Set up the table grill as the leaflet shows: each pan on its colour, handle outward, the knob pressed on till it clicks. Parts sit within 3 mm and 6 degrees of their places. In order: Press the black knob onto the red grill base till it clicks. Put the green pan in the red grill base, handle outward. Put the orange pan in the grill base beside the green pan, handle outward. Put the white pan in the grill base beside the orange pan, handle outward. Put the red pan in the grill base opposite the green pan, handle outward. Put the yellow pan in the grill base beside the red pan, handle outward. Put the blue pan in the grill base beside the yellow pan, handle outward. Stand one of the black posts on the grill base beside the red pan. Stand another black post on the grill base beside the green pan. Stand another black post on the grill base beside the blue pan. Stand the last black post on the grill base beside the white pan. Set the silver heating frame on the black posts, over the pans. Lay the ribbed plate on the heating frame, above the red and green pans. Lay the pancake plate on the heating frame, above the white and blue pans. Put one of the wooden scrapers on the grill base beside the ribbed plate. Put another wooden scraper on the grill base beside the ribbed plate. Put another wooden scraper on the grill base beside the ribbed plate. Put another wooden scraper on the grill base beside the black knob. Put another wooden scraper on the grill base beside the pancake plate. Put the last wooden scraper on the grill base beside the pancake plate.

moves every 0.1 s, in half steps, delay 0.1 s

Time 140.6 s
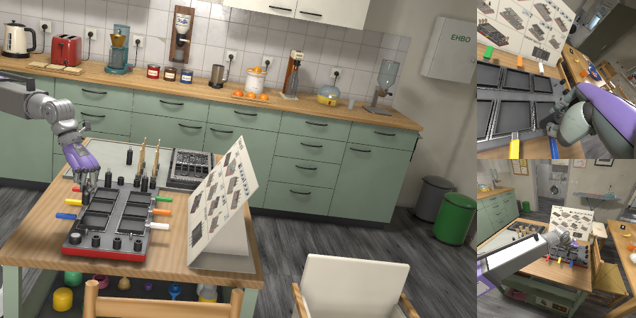C520 R414655543500600501583501444013t515532622i524560622m505560622r492528564l483531556e369607570

R535506406499516498500
R524512434497512500500
R514518461497506500500
R505512485
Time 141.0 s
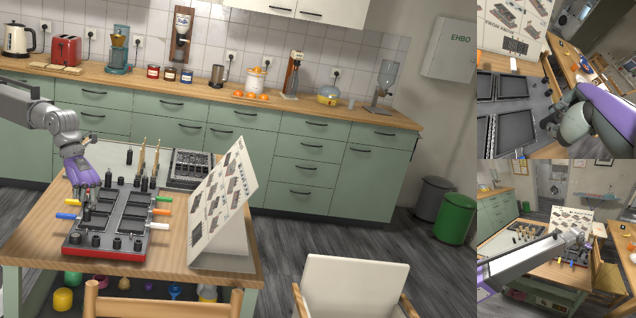C520 R421657524500600501576501435013t515532622i524560622m505560622r492528564l483531556e378609555

R502504496t501516494i499493498m501493497
hold
hold
hold
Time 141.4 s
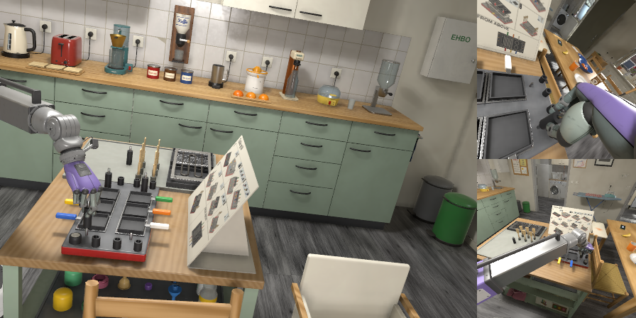C520 R422659522500600500576500435014t515532622i524560622m506561623r492528564l483531556e379610553

hold
R498496501
R498496504
hold
hold
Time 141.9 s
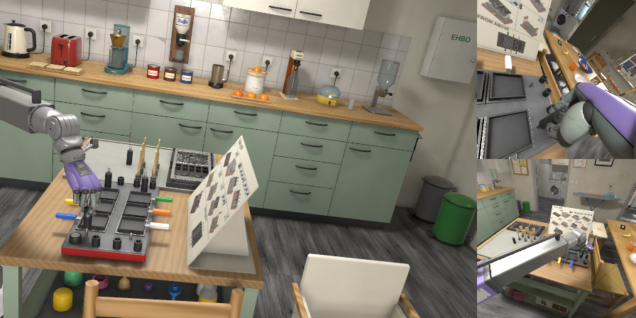C520 R422659523500600500576500435014t515532622i524560622m506561623r492528564l483531556e379610553

hold
R498500501
R497502500
R497506500
R498508501
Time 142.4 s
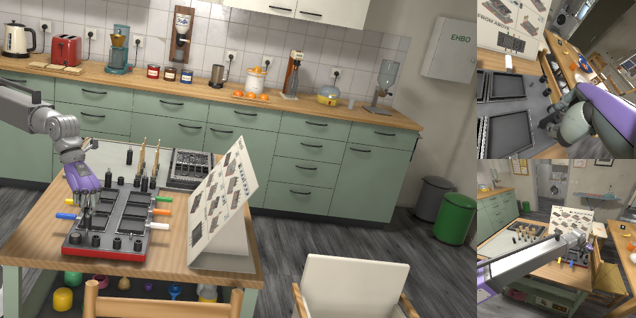C520 R422659522500600500576500435014t515532622i524560622m506561623r492528564l483531556e378611553

R500510500
R500510500
R498508501
R498508501
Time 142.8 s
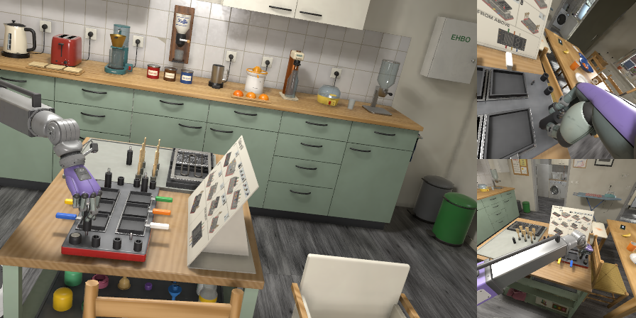C520 R422662522500600500576500435014t515532622i524560622m506561623r492528564l483531556e379613553

R498508501
R498508501
R498510501
R498510501
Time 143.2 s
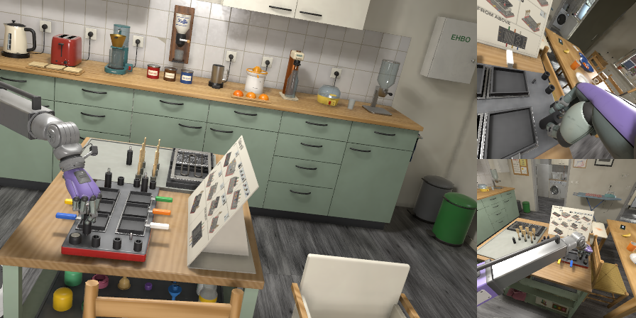C520 R422664522500600500576500435014t515532622i524560622m506561623r492528564l483531556e378615553

R498510501
R498510501
Rt503516494i498493498
R498504501t503518493i498492498m500491496
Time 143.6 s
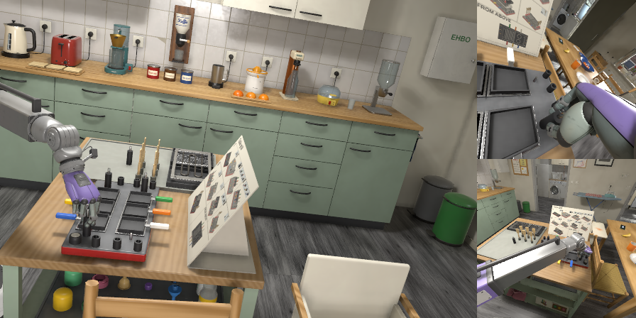C520 R422666522500600500576500435014t515532622i524560622m506561623r492528564l483531556e378617553

R498498501t503521492i498490497m499490495
hold
hold
hold
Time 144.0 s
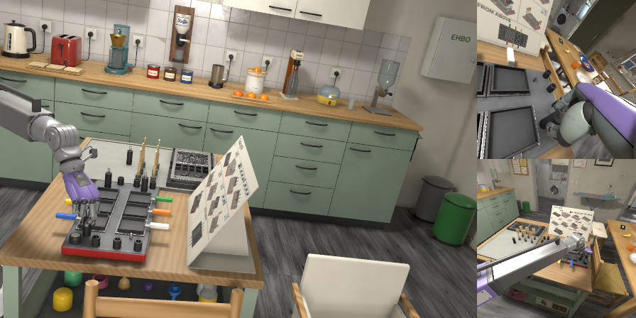C520 R422666522500600500576500435014t516532622i524561622m506560622r492528564l483531556e378617553

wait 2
Rt501510497i499495499m500495498
Rt500500499i500501500m501500500r499500500
Rt500499500m500501500r499500500
Ri500501500r501500500
Rt500499500m499501500r501500500
Ri500501500m500501500
Rt500495500i500509501m500506500
Rt500494500i500510500m500508500r499500504l499501504
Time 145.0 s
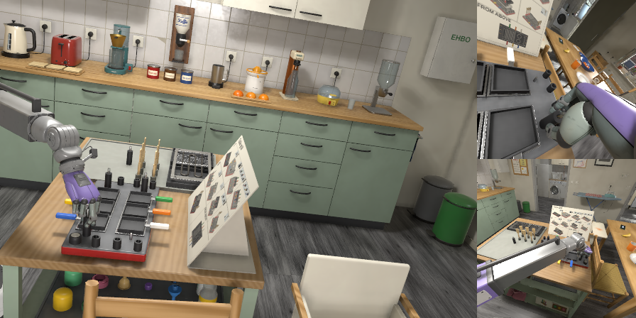C520 R422666522500600500576500435018t515529622i524563623m505563623r493528565l483531557e378617553

Ri500507500m501507500r499502509l499500506
Ri500502499m501504500l500500510
Rm501502500r499502508l500501507
Rl500501506
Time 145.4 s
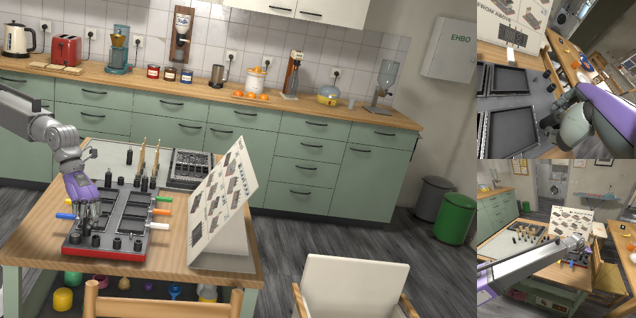C520 R422666522500600500576500435032t515524622i524572623m506570623r492530572l482531563e378617553

Rr500501503l500500504
Rl500500504
Rl500500502
R498496501l500501502
R498486501
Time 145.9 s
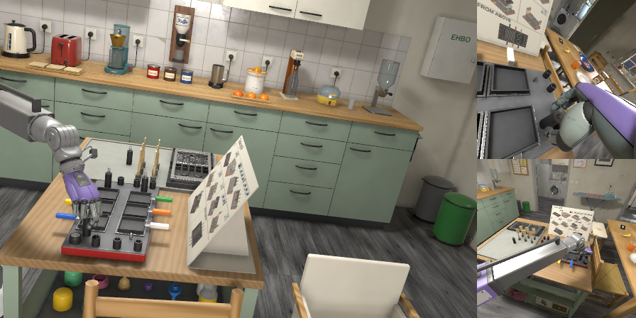C520 R422666522500600500576500435033t515523622i524571623m506571623r492531578l482532570e378617553

R498472501
R500460503
R500448503
R500446500
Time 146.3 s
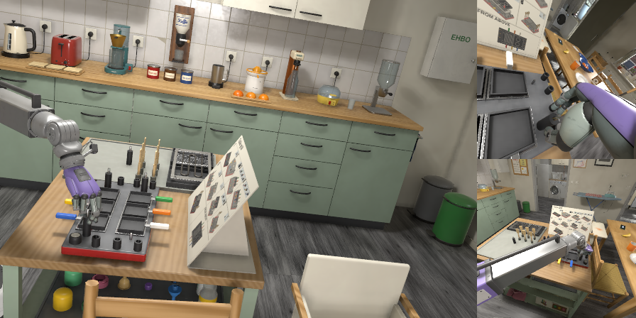C520 R422661522500600500576500435033t515523622i524571623m506571623r492531578l482532570e378613553

R498458501
R498474501
R498488501
hold
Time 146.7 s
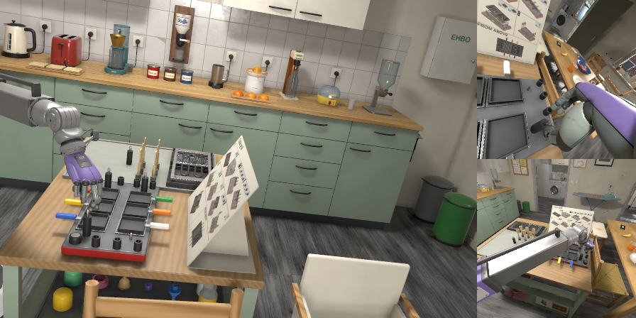C520 R422653523500600500576500435033t515523622i524571623m506571623r492531578l482532570e379605553

hold
B501500500
B508501500
B520504500
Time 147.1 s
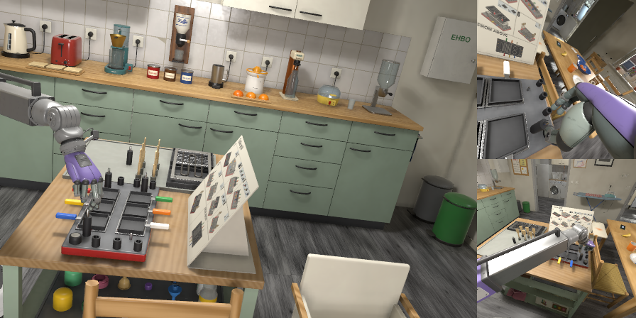C520 R422652522500600500576500435033t515523622i524571623m506571623r492531578l482532570e379605553

B534507500
B546508500
B552509500
B554510500
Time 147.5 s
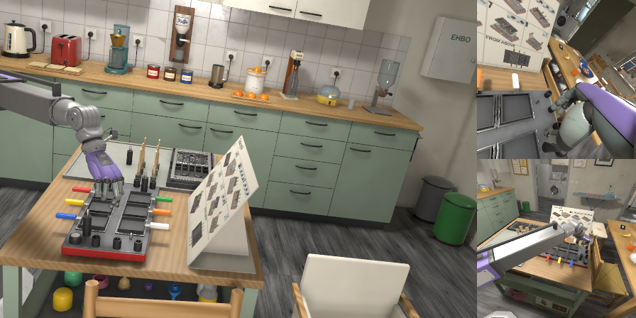C520 R436652531500600500576500435033t515523622i524571623m506571623r492531578l482532570e390605560

B553510501
B547508501
B536506500
B522504500
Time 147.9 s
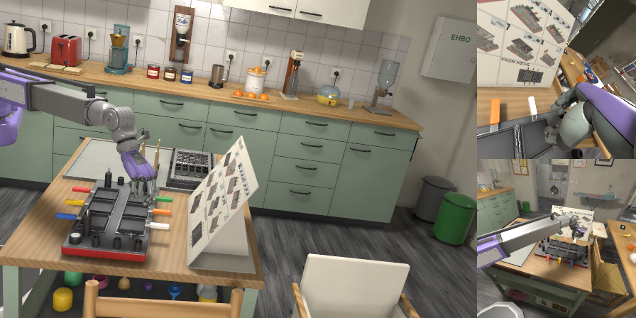C520 R456653542500600500576500435033t515523622i524571623m506571623r492531578l482532570e410605571

R493496498500500500500
hold
hold
hold
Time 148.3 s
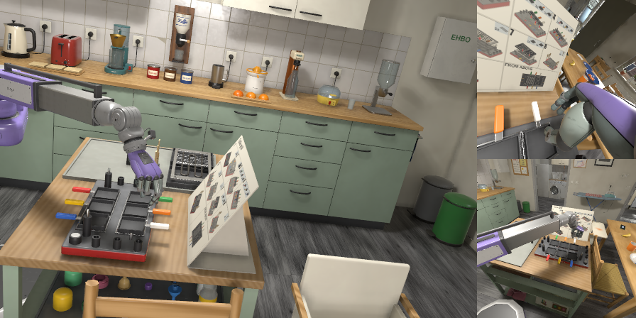C520 R458652543500600500576500435033t515523622i524571623m506571623r492531578l482532570e415605574

hold
hold
R489492521500504500500i500501500m500501500
R480488544500508500500
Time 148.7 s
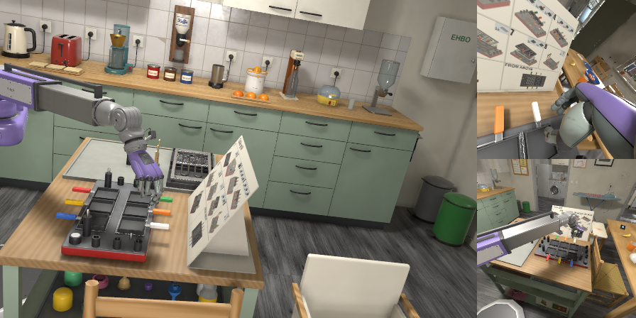C520 R458653543500600500576500435033t515523622i524571623m506571623r492531578l482532570e415605574

R467488571500512500500
R457492588500516500500
R452496597500518500500
R451498602500520500500
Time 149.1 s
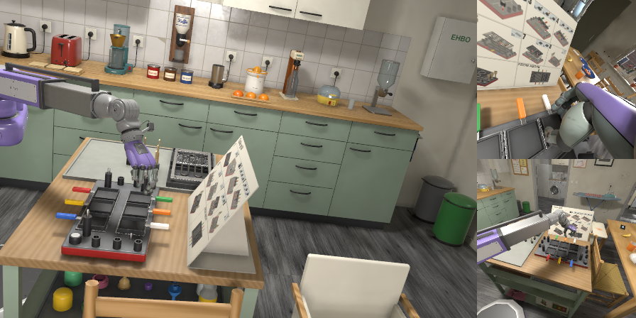C520 R451651559500600500569500427034t515523622i524572623m506572623r492531578l482532570e409604588

R451500599500520500500
R451502599501520502500
R451504602501520502500
R452504600501522502500
